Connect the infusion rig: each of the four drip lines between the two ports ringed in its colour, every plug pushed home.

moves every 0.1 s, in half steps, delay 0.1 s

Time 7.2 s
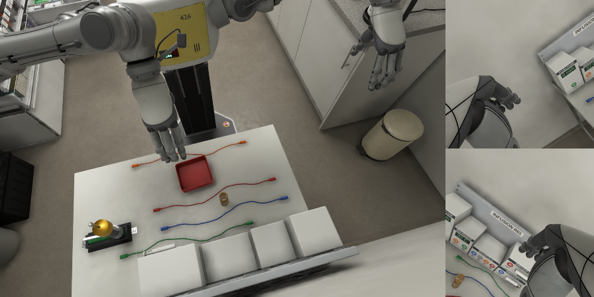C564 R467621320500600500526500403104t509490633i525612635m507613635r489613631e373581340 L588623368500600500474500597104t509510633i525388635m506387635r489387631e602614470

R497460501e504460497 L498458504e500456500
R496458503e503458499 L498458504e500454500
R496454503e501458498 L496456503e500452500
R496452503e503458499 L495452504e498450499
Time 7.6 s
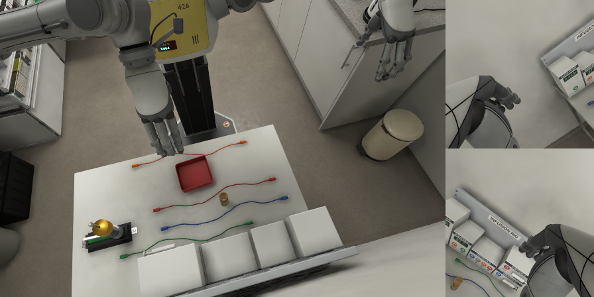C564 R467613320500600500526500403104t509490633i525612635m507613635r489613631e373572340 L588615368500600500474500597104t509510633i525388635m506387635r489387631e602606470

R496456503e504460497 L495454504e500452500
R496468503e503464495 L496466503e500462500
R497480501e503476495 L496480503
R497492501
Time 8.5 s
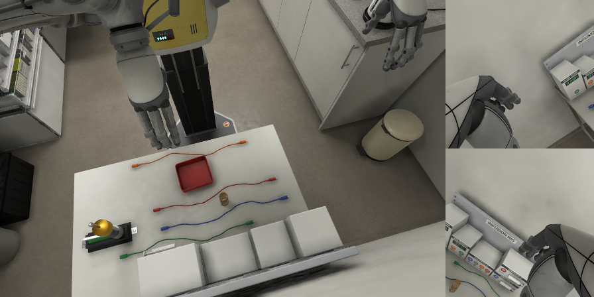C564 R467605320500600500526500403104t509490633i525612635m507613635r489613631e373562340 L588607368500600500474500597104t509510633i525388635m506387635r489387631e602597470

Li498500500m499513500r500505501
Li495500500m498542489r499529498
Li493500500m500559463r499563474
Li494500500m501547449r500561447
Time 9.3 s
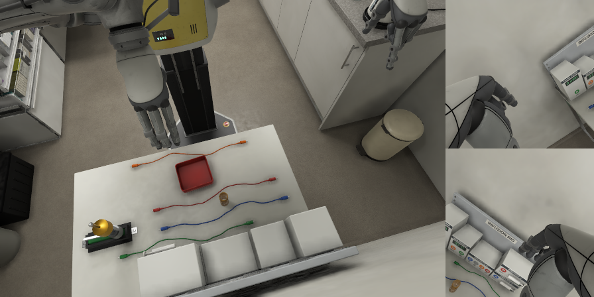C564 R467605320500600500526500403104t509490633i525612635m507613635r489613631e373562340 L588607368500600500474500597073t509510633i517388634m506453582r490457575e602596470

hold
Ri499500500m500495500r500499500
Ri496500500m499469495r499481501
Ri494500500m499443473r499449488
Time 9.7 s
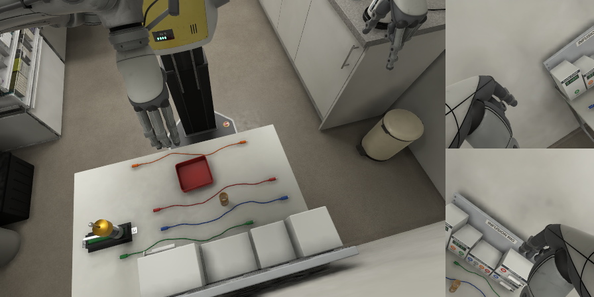C564 R467605320500600500526500403104t509490633i524612635m506609635r489612631e373562340 L588607368500600500474500597073t509510633i517388634m506453580r489457571e602596470

Ri493500499m500446455r500435456
Rm501470454r501455447
Rm501491477r502484460
Rm501497492r501498484
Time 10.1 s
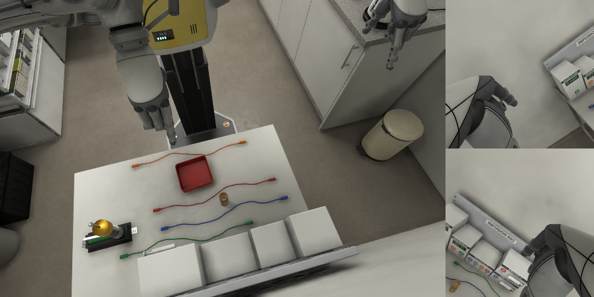C564 R467605320500600500526500403072t509490633i517608636m506548587r488543584e373562340 L588607368500600500474500597073t509510633i517388634m506453580r489457571e602596470

Rm500500496r501499493
Rr500501495
R496500503
R501506507505498496500m500500499
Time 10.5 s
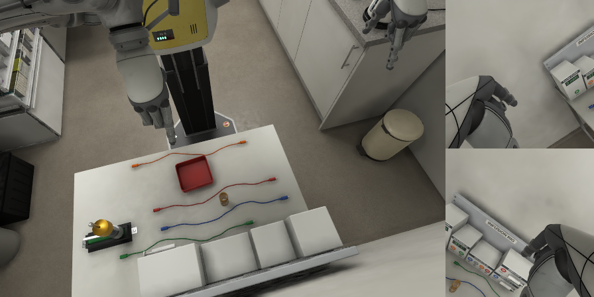C564 R467605320500600500526500403072t509490633i516608636m507548581r489544572e373562340 L588607368500600500474500597073t509510633i517388634m506453580r489457571e602596470

R507516517511496492500
R516526531519496485500e493520492
R522536545527494478500e487526491
R528540559536494469500e481538488
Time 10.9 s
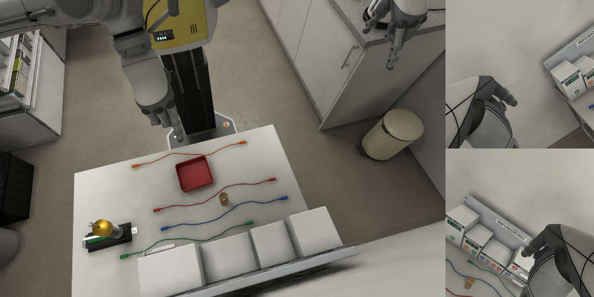C564 R470609325507599510528507404072t509490633i516608636m507547580r489544572e372565339 L588607368500600500474500597073t509510633i517388634m506453580r489457571e602596470

R531540575546496463500e476550485
R535532588558500458500e472558485
R536520595568504452500e471566487
R537502598577510448500e464574488
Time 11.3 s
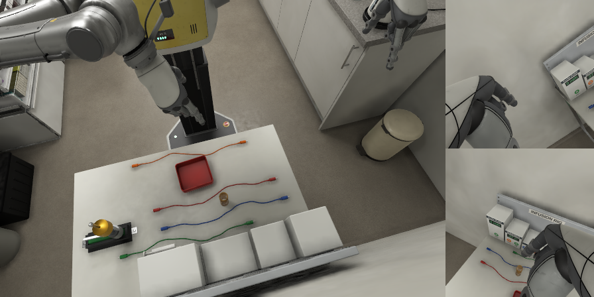C564 R480617344535581546536534413072t509490633i516608636m507547580r489544572e366576336 L588607368500600500474500597073t509510633i517388634m506453580r489457571e602596470

R533480592587516446500e460582490
R530456577597524444500e457582496
R525434551606534444500e455588499
R520418517614544446500e456590502
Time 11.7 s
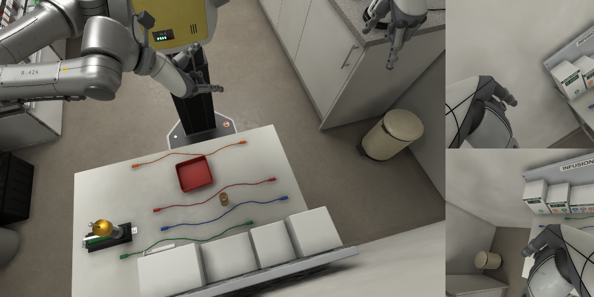C564 R489606361566521572543567440072t509490633i516608636m507547580r489544572e358591335 L588607368500600500474500597073t509510633i517388634m506453580r489457571e602596470

R511412479623550449500e463594506
R502416440630554453500e465590507
R490432407635556457500
R479460381636556460500
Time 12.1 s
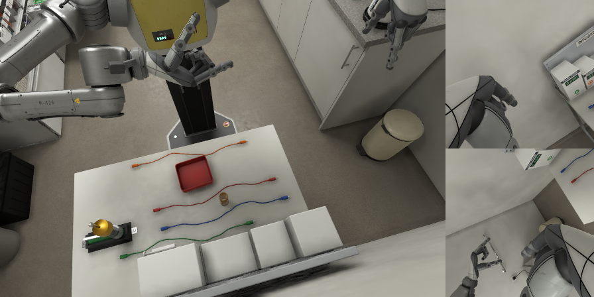C564 R491587349581448527556583491072t509490633i516608636m507547580r489544572e351606337 L588607368500600500474500597073t509510633i517388634m506453580r489457571e602597470

R466490365639556462500
R453526361638556464500
R440560368635556466500
R430594383629556468500
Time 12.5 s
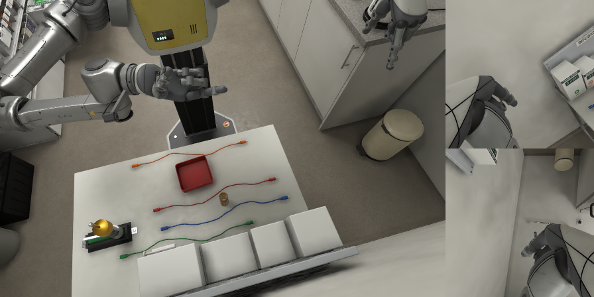C564 R484588321564441450576557530072t509490633i516608636m507547580r489544572e349618338 L588607368500600500474500597073t509510633i517388634m506453580r489457571e602597470

R424618404622558469500
R421634427613558473500
R419640451602556477500
R420638476593554481500e493546519
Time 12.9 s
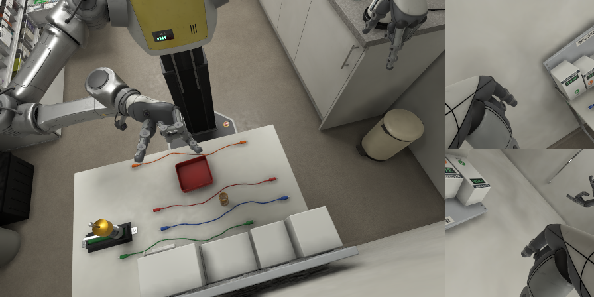C564 R467615300526496404596513525072t509490633i516608636m507547580r489544572e347632342 L588607368500600500474500597073t509510633i517388634m506453580r489457571e602597470

R421632495583552484500
R427618510571550489500
R436604519560544493500
R444586525549538496500
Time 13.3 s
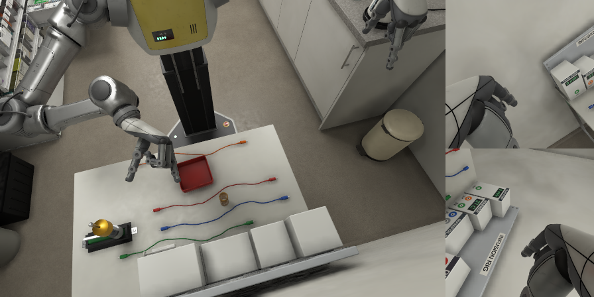C564 R451643300495547412600496493072t509490633i516608636m507547580r489544572e345641347 L588607368500600500474500597073t509510633i517388634m506453580r489457571e602597470

R453568525539532498500
R464548522530524500500
R474532516520518501500
R486516511
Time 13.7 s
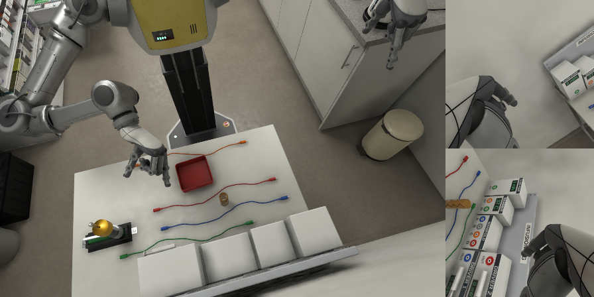C564 R442657305481568429596499473072t509490633i516608636m507547580r489544572e344646349 L588607368500600500474500597073t509510633i517388634m506453580r489457571e602596470

hold
hold
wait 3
R494498503
hold
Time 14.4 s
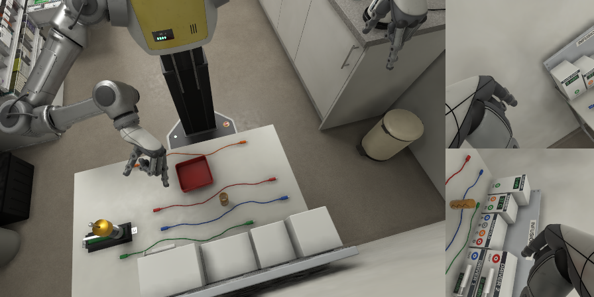C564 R441658306478569431595500470072t509490633i516608636m507547580r489544572e345647349 L588607368500600500474500597073t509510633i517388634m506453580r489457571e602596470

hold
hold
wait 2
R497500501t501505501i500499500 L491506491499504497500t501495501i500508501
R496504503t502509501i500496500 L481514476499506493500t501491501i499511501
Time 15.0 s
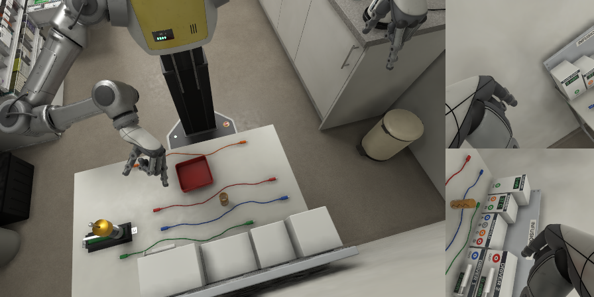C564 R441658306478569431595500470072t509490633i516608636m507547580r489544572e344647350 L588607368500600500474500597073t509510633i517388634m506453580r489457571e602596470

R496508503t502511500i500494499 L467526463498510487500t502489501i500513501e493456487
R496512503t502510500i500496499 L455536452497514485500t502490500i500511499e507500456
R497514501t502510498i500497498 L443550445496518482500t502491499i500511496e520552427
R500516500t502510495i500495499 L434558441497520480500t502491495i500510492
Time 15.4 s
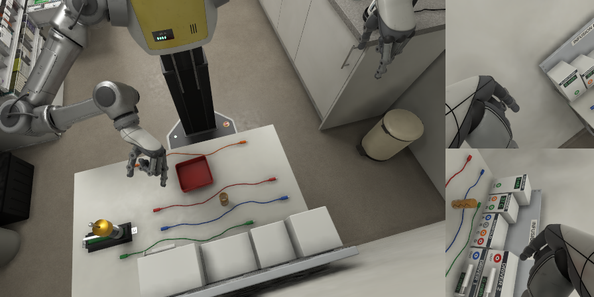C564 R440660306478569431595500470055t511502634i517599636m507547580r489544572e344648350 L583612361507600499481502598053t511498634i516403635m506453580r490457571e602591467

R500518500t503510492i500493496 L426564443495522479500t502491492i500509490
R497518501t503510490i500491493 L419564447496522478500t502491490i500509492
R495516504t502509493i499491490 L416564454496522478500t502490492i500509496
R495516504t502510497i500491492 L415564456495522479500t502490496
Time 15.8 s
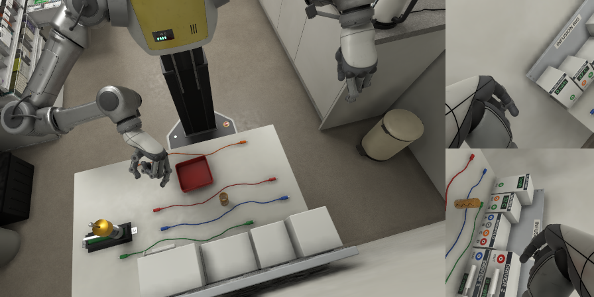C564 R441663306478569431595500470037t514516626i517590632m507547580r489544572e344650352 L570625349521598495496506600034t513485626i517417624m506453580r489457571e604606448

R498516504t501507499i500490495 L417566457495522479500t502492499i501504500
R499518502i501490499 L418566458495522479500t501494500i501504500
R499518502i500497500 L420566458496522478500i500503500
R497516501t500502500i500497500 L417568459498522478500t499502501i501506499
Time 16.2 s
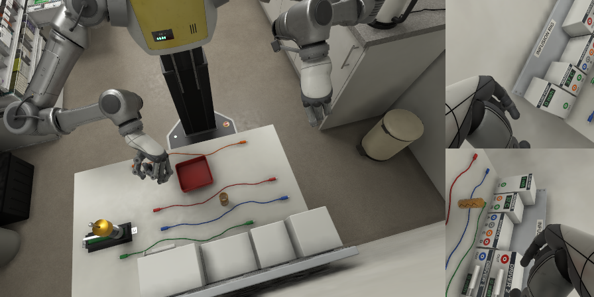C564 R441668306478569431595500470020t516525622i517576624m507547580r489544572e343653354 L551640338536592486515509599019t516474622i518425623m506453580r489457571e599624424

R497516501t499497501i501493498m500500499r500500499 L417568461498522478500t500501500i499500500
R499516502t499497500i500499499m500499500r500499500 L416566463495520479500t500499499
R498516504t500502500i500500501 L416566466495520479500t501497499i500498500
R498516504i500502501m500500501 L416568470495522479500
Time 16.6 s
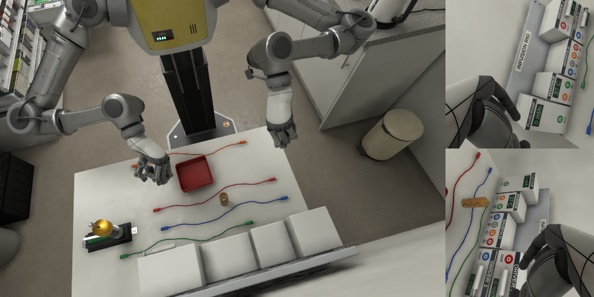C564 R441671306478569431595500470020t515524622i518573623m507547580r489543571e343655355 L535654329548585478530508595018t516474622i517426623m506454580r490457571e589637408

R498518504 L415568472496522478500
R501516503 L414568475497522480500
R501516503r500501500 L416566483497522480500e446538452
R499516502 L420562494497520480500e450532458
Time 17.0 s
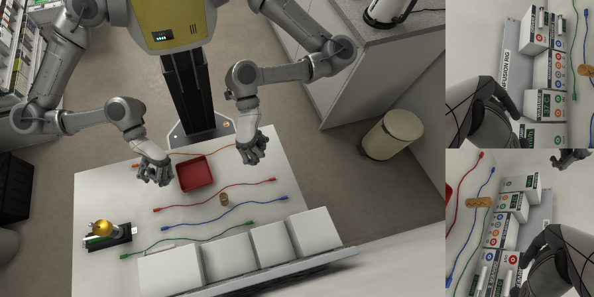C564 R440675306478569431595500470017t516527622i518574624m507547581r489543572e343657357 L518668323556577468545504589017t516473622i518426623m506453580r490457571e577647397

R499512502 L434548502497516485500
R501506503 L452532506497512489500
R502504505 L476516508498508495500
L493506505
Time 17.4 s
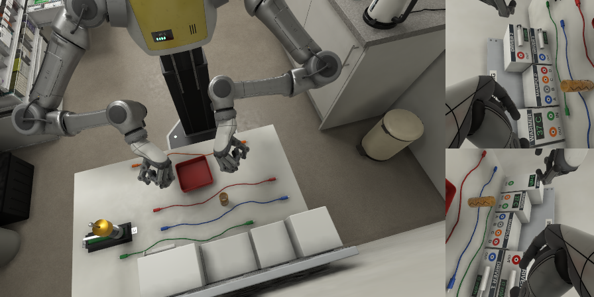C564 R440678306478569431595500470017t516527622i518574624m507547581r489544572e343659358 L506677323560570461554501584017t516473622i518426623m506453580r489457571e571651393

R501498503
hold
hold
hold
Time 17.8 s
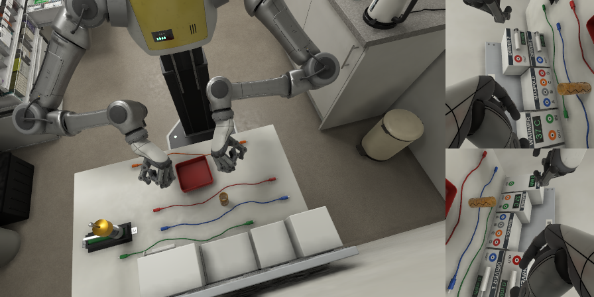C564 R440678306478569431595500470017t516527622i518574624m507547581r489544572e343659358 L505678323560569460555500583017t516473622i518426623m506453580r489457571e571652393

R501498503
R503498504 L502496505
hold
hold
R501498503
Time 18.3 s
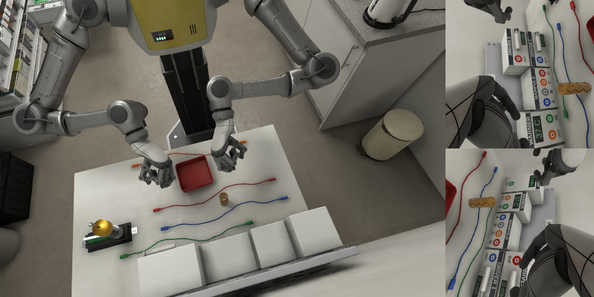C564 R441678306478569431595500470017t516527622i518574624m507547581r489544572e343659358 L505677323560569460555500583017t516473622i518426623m506453580r489457571e571652393

hold
R502500501501502498500t500503500i500497500 L500502500
R505508496501506498500t500501500i500498500 L503510495
R510520489501512498500t501511497i502489496m500500498r500500498 L505522487501498503500
R516538479502520496500t500502500i500498500m500500499r500499500 L508540475500496504500
R523552469505528496500t500505499i500495499 L512556464502496505500
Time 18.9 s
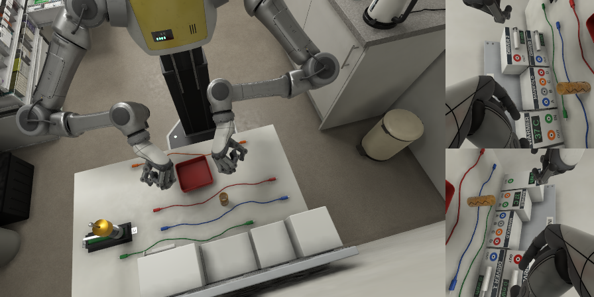C564 R442681304475570433593499465007t517533621i519567622m507547580r489544571e348663358 L505681321560570461555500584017t516473622i518426623m506453580r490457571e570653393

R524562463505532496500t499498501i499503502m500500501r500500501 L516566456501496507500
R527564460503534495500i500501501 L517568450501496507500
R526566459501536494500 L517568450501496507500e487518502
R526566459502536492500 L516566447501498507500e486514497
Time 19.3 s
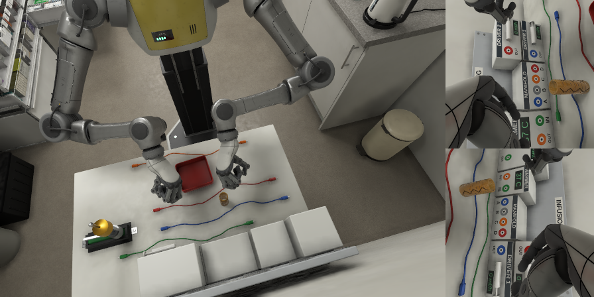C564 R445692297465573441585498447009t517533622i518569624m507547580r489543571e358671358 L508693313558573464552501586017t516473622i518426623m506453580r489457571e569657395

R524566458504536493500 L517566446500496509500e482516495
R525564457504536493500 L518566444500496509500
R524562454503536495500 L517562441500496509500
R522560453501536494500e580512494 L517560441501496507500
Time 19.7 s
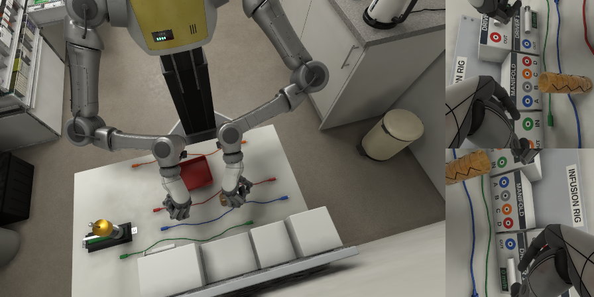C564 R450706288455576454568496427009t517532622i518569624m507547580r489544572e374679359 L511707301556576466549503587017t516473622i518426623m506453580r490457571e565661394

R520556454501534494500 L516554443501498507500
R515548458501528494500 L515544449499498506500
R512532468503520495500 L511528461497498505500
R507518481502512496500 L506516476498498504500
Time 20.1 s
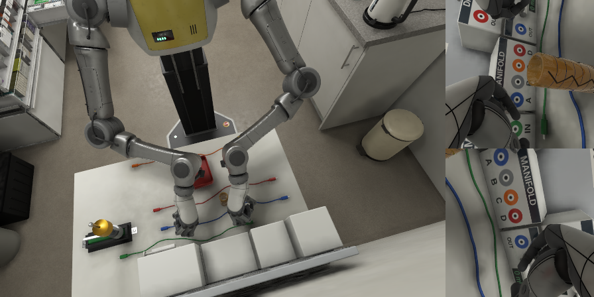C564 R454718279448579467548495413009t517532622i518569624m507547580r489544572e389681358 L515719289553579469546504589017t516473622i518426623m506453580r489457571e559664391

R502506492499506497500 L503504490
hold
hold
hold
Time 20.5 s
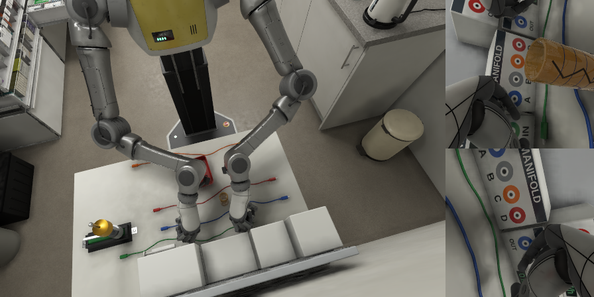C564 R455721277448580471543495410009t517532622i518569624m507547580r489544572e393681357 L516721286552580469545505589017t516473622i518426623m506453580r490457571e556665390

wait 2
L497500501
R498498499
L497498501
R499498502
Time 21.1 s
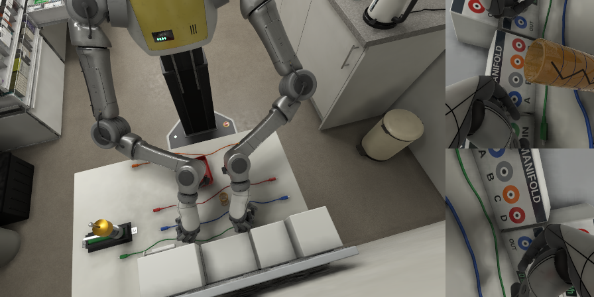C564 R455721276448580471543495410009t517532622i518569624m507547580r489544572e393681357 L515721286552580469545505589017t516473622i518426623m506453580r490457571e556665390

hold
hold
R499498502 L501506503500502500500
L501518503
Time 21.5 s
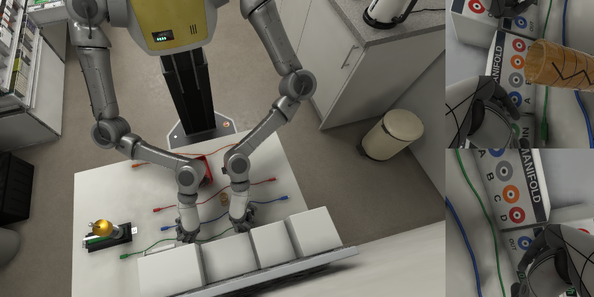C564 R455721276448580470543495410009t517532622i518569624m507547580r489544572e393681357 L515721285552580469546505589017t516473622i518426623m506453580r489457571e556665390

L501530503500502500500
L501534503500502500500e488510501
L501532503e489508499
L499526502
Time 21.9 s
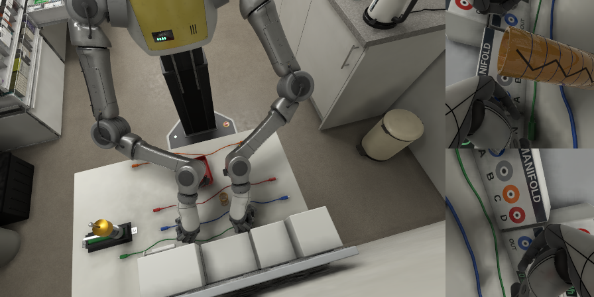C564 R455721276448580470543495410009t517532622i518569624m507547580r489544572e393681357 L516728286552580468547505588017t516473622i518426623m506453580r490457571e555667391

L499520502
L499514502
L499508502
hold
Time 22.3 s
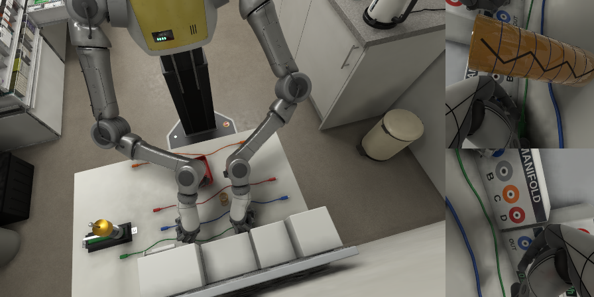C564 R455721276448580470543495410009t517532622i518569624m507547580r489544572e393681357 L516731285552579468547505588017t516473621i518426623m506453580r490457571e553669391

Lt500500501
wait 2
Lt501497501i500503501
Lt501496501i500504501
Li500504501
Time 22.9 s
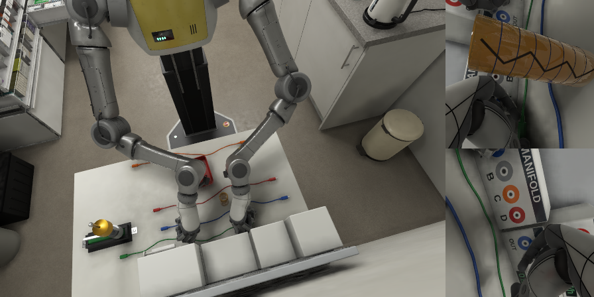C564 R455721276448580470543495410009t517532622i518569624m507547580r489544572e393681357 L516731285552579468547505588016t516472622i518428624m506453580r490457571e553669391

L501506503499500502500t501495501i501506500
Lt501495500i501506499
Lt501495500i501506499
Lt501495500i501506500
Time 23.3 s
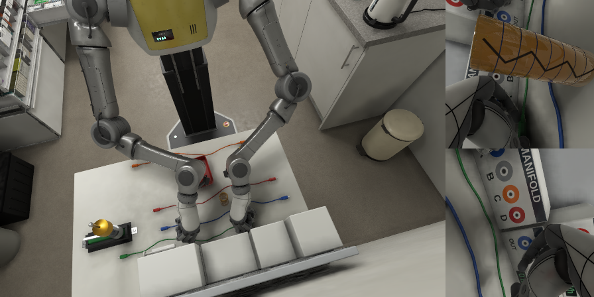C564 R455721276448580470543495410009t517532622i518569624m507547580r489544572e393681357 L516731285551580468547505588011t516470622i519432624m506454580r490457571e553669391

Li500505500
Lt501496500i500505500
Lt501495500i501506500
Lt500500501
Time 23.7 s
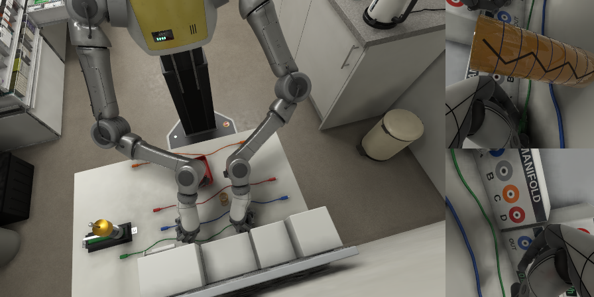C564 R455721276448580470543495410009t517532622i518569624m507547580r489544572e393681357 L515731285551580468547506588006t517467622i518436624m506454580r490457571e553669391

L500508504t500499500i500502499
Lt500498499i501504498m500499499r500500499
Lt500496498i501505497m500500497r500500497
Lt500496499i501505498m500500496r500500497
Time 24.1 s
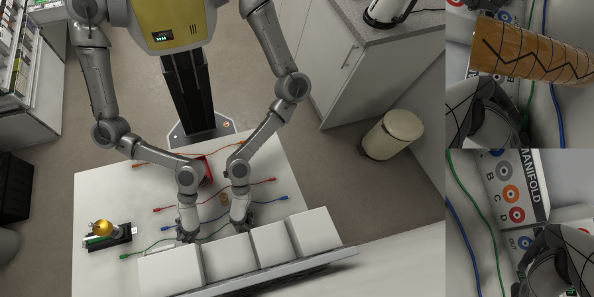C564 R455721276448580470543495410009t517532622i518569624m507547580r489544572e393681357 L515731285551580468547506588004t517465622i519437624m506453579r489457571e553669391

Lt500496499r500500497
L505504507501504498500m500500497r500500497
L511502510498508495500m500500497r500500497
L519502512494512490500
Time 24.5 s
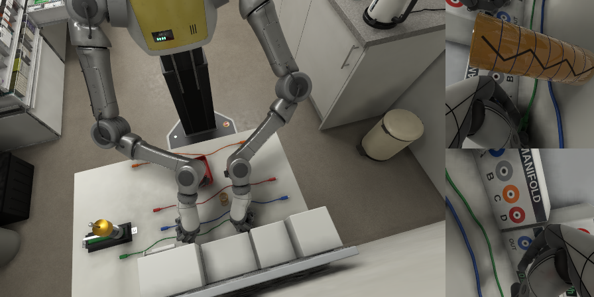C564 R455721276448580471543495410009t517532622i518569624m507547580r489544572e393681357 L516731286551579466550505587002t517464621i519439623m507453574r490457566e555668392

L520504513489512483500m500500497r500499497
L522504514485512477500
L518504514483512476500
L519504512485512477500m500499498r500499499
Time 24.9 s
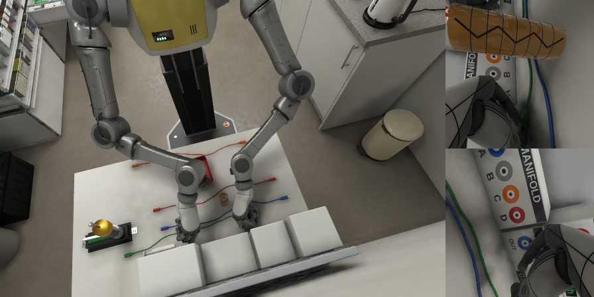C564 R455721276448580470543495410009t517532622i518569624m507547580r489544572e393681357 L520731287557569456557506582002t517464622i519439623m507453571r489456563e557670395

L517504511488510480500
L512504506491506486500
L507504504
L503504504
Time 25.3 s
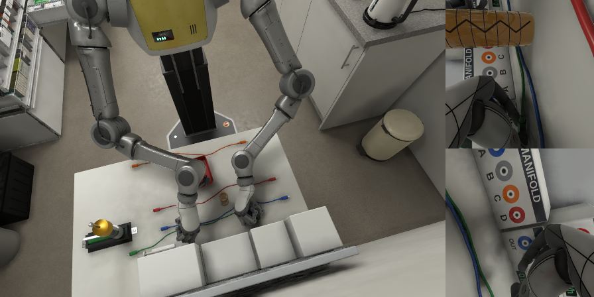C564 R455721276448580470543495410009t517532622i518569624m507547580r489544572e393681357 L522731288562558447562505578002t517464621i519439623m507452569r489455562e558672398

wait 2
Lt500495499i500504499r500499500
Lt501492497i501508497
Lt501490497i502509496m500499499r499499499
Lt501490497i502510496
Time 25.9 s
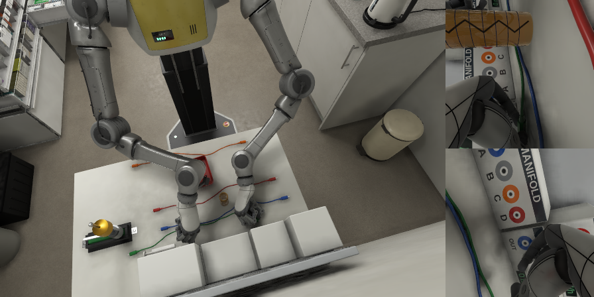C564 R455721276448580470543495410009t517532622i518569624m507547580r489544572e393681357 L523731288562558447562505578002t517463621i519439623m507452569r489454562e558672398

L502494501t501490497r500500498
L501484503t501490497m500500499
L501472503
L499466502t501493497i501505498r500499500e512480490
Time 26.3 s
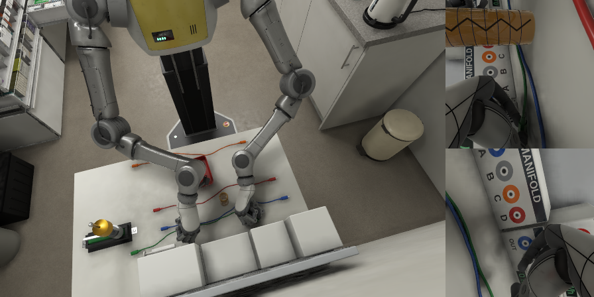C564 R455721276448580471543495410009t517532622i518569624m507547580r489544572e393681357 L523730288562559448562505578001t517463622i520440623m507451568r489454560e559671398

L499474502t501496499i500502500
hold
hold
Lt501494498i500504498m500500501r500501500
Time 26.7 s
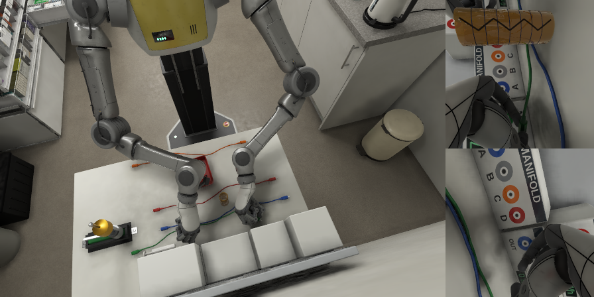C564 R455721276448580470543495410009t517532622i518569624m507547580r489544572e393681357 L523725288562559447562505578002t517464622i519439624m507452568r489453560e561669398

Rt500499500i500501500 L499498502
R490498502498496504500 L506494505
R479498501495490506500 L517492511
R462500500490482511500 L532488517
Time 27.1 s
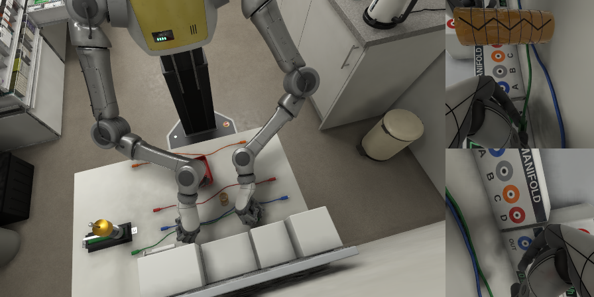C564 R454721276447580470544495410010t517532622i518570624m507547580r489544572e393681357 L523725288562559447562505578002t517463622i519439624m507452568r489454560e561668398

R449500498488474514500 L543484522
R442500495486470518500 L550482526
R439500491486468518500e420480499 L554486526
R440502485486470518500e423474496 L554490526
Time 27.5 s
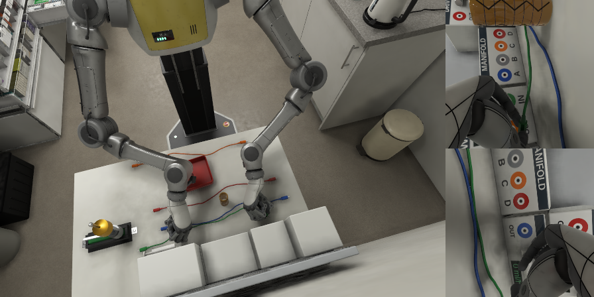C564 R445721275446571455559493419011t517532622i518570624m507547580r489544572e380680358 L531723292562559447562505578002t517463622i519439624m507452569r489454560e568666403

R445502480487472516500 L551492524
R459502483491478513500 L537494519
R473500491494484508500 L525494513e516488508
R486498497 L512496506
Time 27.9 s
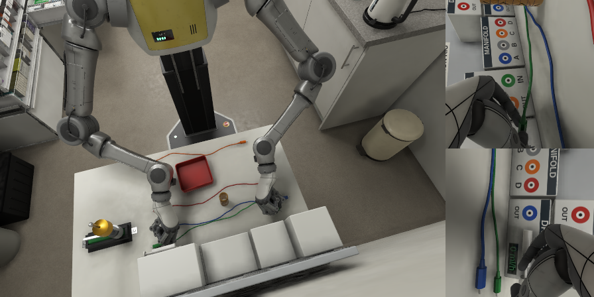C564 R435721271449561439574495433011t517532622i518570624m507547580r489544572e365676358 L542721296562559447562505578002t517463622i519439624m507452569r489454560e575663409

hold
R497498501500500500500
hold
R501498503500498500500t500498500i500502500
R505498507500488500500t499497500i499503500
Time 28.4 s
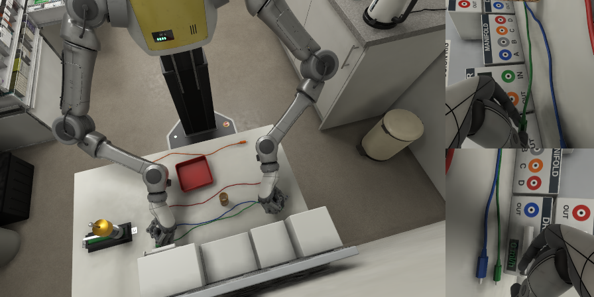C564 R433721270450559436576495436011t517532622i518570624m507547580r489544572e363675359 L543721297562559447562505578002t517463622i519439624m507452569r489454560e577662409

R511498513500478500500
R517498515500468500500
R521498516500462500500
R523498512500460500500
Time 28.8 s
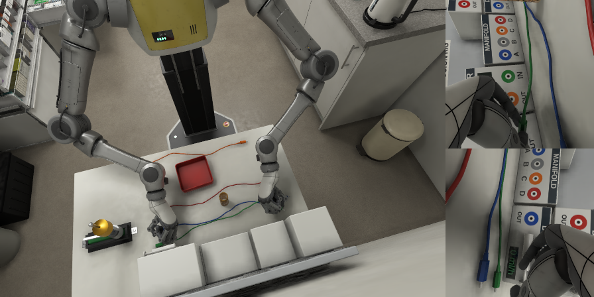C564 R436721271459559430584495447015t516529622i517573624m507547580r489544572e359673359 L543721297562558447562505578002t517463622i519439624m507452569r489454560e577662409

R523500508500462500500
R520514497501470498500e495488493
R515530488501480498500e511502497
R512538481e527516500
